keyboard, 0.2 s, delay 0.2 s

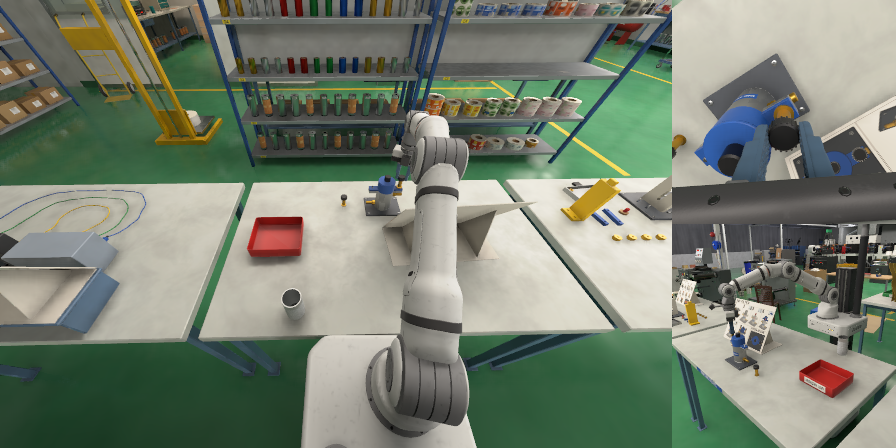R 274 567 763, 0 100 0, 91 0 -42, 27. Base. Head 0 49. Camera 1604, 0 75 66, 100 0 0

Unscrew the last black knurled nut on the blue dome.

> e23 z15
